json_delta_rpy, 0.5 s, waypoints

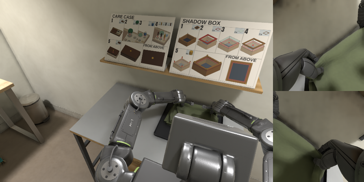R 737 -76 66, 18 8 -98, 98 -4 18, 4, tips 14 35 102, 18 52 105, 3 51 105, -10 48 103, -23 48 92. L 737 103 66, 17 -8 -98, -98 -4 -17, 4, tips 15 -34 103, 17 -51 105, 3 -50 105, -11 -47 103, -24 -47 92. Base. Camera -93 35 782, 71 36 -60, 42 -91 -3

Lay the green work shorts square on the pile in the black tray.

{"right": {"position": {"x": 3.2, "y": 0.3, "z": -1.9}, "rotation": {"roll": 0.0, "pitch": 0.8, "yaw": 0.0}, "grip": 0.00, "thumb": {"thumb_x": 0.0, "thumb_y": 11.6, "thumb_z": -5.1}, "index": {"index_x": -0.1, "index_y": -10.1, "index_z": -3.2}, "middle": {"middle_x": -0.2, "middle_y": -2.6, "middle_z": -1.9}, "ring": {"ring_x": 0.1, "ring_y": -1.1, "ring_z": -0.9}, "little": {"little_x": 0.1, "little_y": 0.9, "little_z": 0.0}}, "left": {"position": {"x": 2.8, "y": 0.5, "z": -2.3}, "rotation": {"roll": 0.0, "pitch": 0.8, "yaw": 0.0}, "grip": 0.00, "thumb": {"thumb_x": -1.5, "thumb_y": -2.0, "thumb_z": -1.5}, "index": {"index_x": 0.0, "index_y": 4.0, "index_z": -1.5}, "middle": {"middle_x": 0.0, "middle_y": 0.0, "middle_z": -0.5}, "ring": {"ring_x": 0.0, "ring_y": -3.0, "ring_z": 0.0}, "little": {"little_x": 0.0, "little_y": -4.5, "little_z": 0.0}}, "base": {"forward": -0.1, "left": 0.1, "turn_left": 0.0}}
